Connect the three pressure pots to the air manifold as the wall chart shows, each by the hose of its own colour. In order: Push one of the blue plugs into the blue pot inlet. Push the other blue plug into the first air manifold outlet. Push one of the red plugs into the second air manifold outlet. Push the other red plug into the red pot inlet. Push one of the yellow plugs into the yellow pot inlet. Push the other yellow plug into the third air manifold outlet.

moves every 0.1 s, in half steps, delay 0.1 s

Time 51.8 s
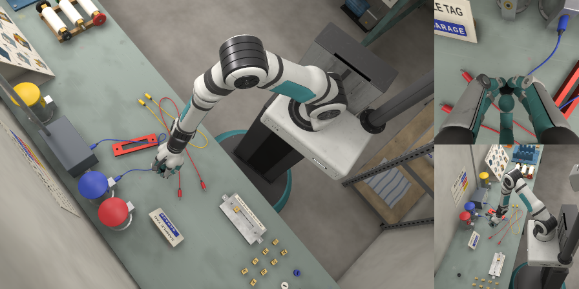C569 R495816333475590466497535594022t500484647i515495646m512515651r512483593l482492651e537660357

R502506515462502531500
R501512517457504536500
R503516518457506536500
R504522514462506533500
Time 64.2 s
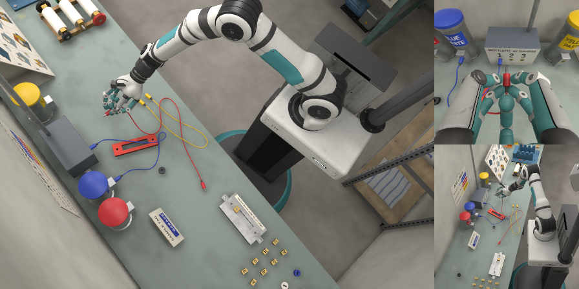C569 R445794382445565448500562579021t500476647i523492646m507507645r512483593l491495645e537667394

R458590471501508502500
R455584467501506502500
R458566465
R462544466
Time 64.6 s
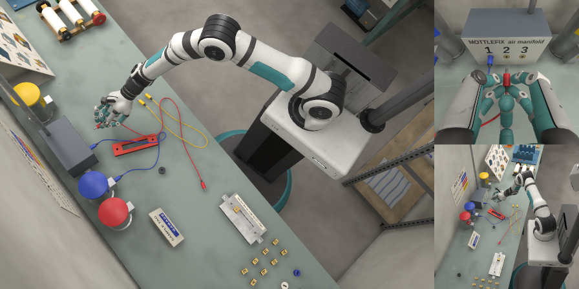C569 R435813376442566451503561579021t500476647i523492646m507507645r512483593l491495645e528686391

R471526471
R481514478
R491504489
hold
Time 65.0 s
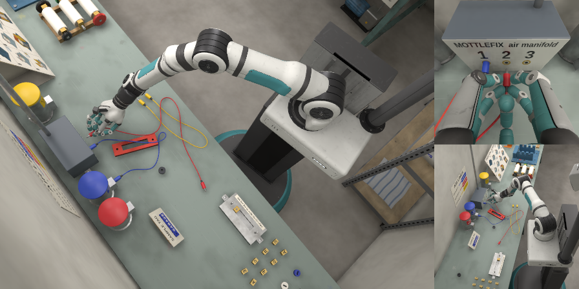C569 R429819370442566452503561579021t500476647i523492646m507507645r512483593l491495645e525696387

hold
hold
hold
R502498499
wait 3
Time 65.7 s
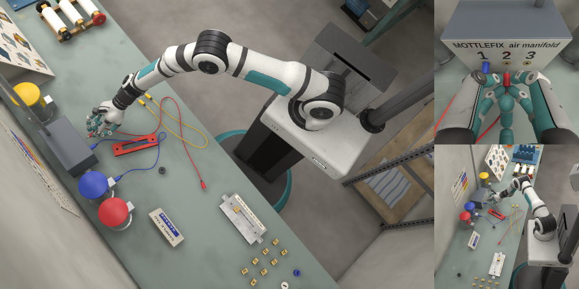C569 R428819370442566452503561579021t500476647i523492646m507507645r512483593l491495645e525696387

R499496498
R497494495
R495496495
R495496495
R496496493
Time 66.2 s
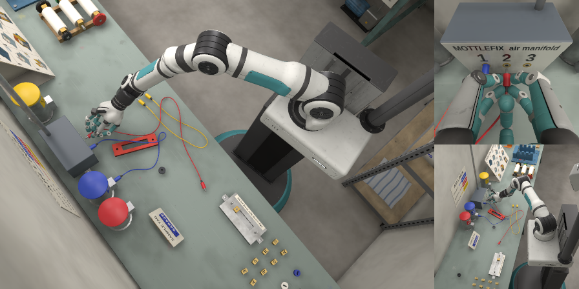C569 R427819369442565452503561579021t500476647i523492646m507507645r512483593l491495645e525697386

R494496492
R493496494
R493496494
R494496492
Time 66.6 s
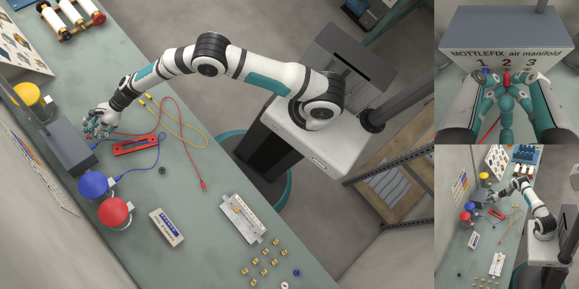C569 R425819368442566452503561579021t500476647i523492646m507507645r512483593l491496645e524698385

R493494490
R489494488
R487494486
R485492485l508502496
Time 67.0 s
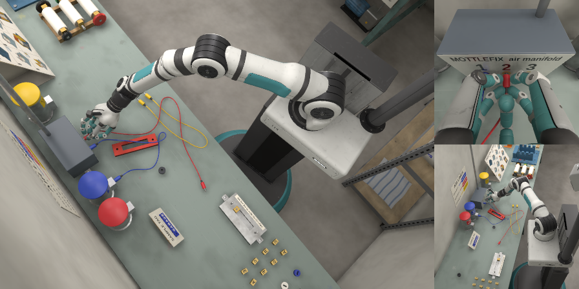C569 R424818366442566452503561579021t500476647i523492646m505508645r512483593l490497645e524698384

R484490483m497492496l509500496
R482490482
R479488479
R476488476499498502500m498491495l510499495
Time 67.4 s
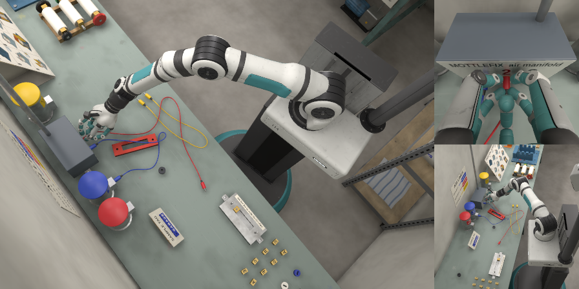C569 R422817365442566452504561579022t500476647i523492646m503511645r512483593l488500645e524699383

R474488476
R474490476
R476490476i500499501
R477488479t500497501i502498502
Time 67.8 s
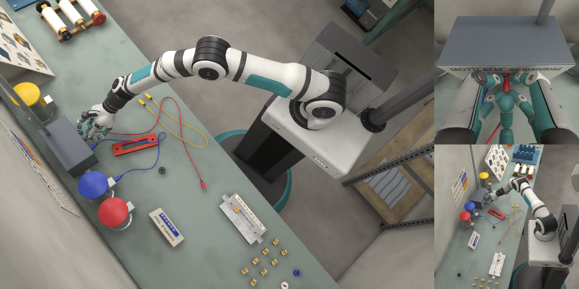C569 R421816364443567452504560580023t500478646i522494646m500515645r512483593l485505645e524699382

R479490479t500496501i503496503
R489496488t500495501i504494503
R499504496t500493502i506492504
R509510505i507492503
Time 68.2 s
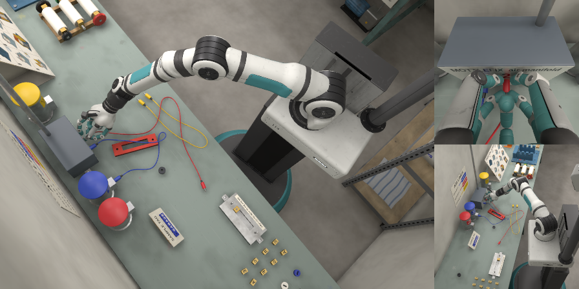C569 R422816365443567452504560580024t500476646i522493647m501514645r512483593l485504645e524698383

R516512509t500501501i500501499
R513506506t500503500i498505496m495492495l508503496
Ri496506496m491495495l506507496
R506498502i498502499m490494495l506508496
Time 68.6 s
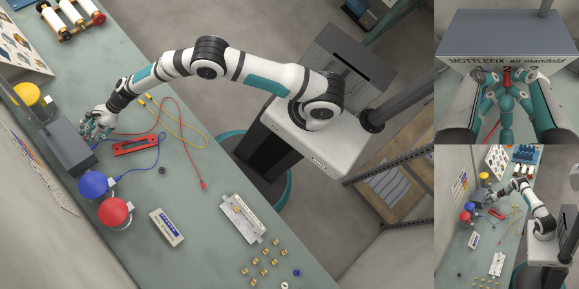C569 R423819366442566451502561579022t500474647i525491647m507507645r512483593l492496645e524699384

Rl507507496
Rm491492494l508507495
hold
Rm503505500l494499500
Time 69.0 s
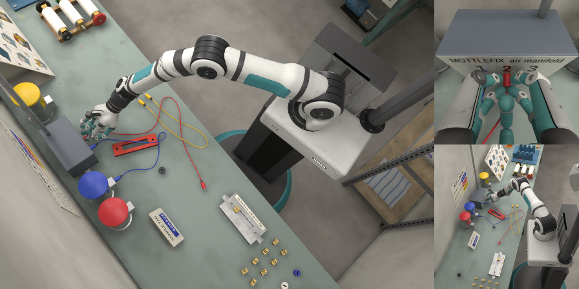C569 R424818366442565451502561579021t500475647i523493646m506507645r512483593l491497646e524699384

Rm505508501l491497501
hold
Rm505508500l491497500
Ri500499500m502504500l495499500
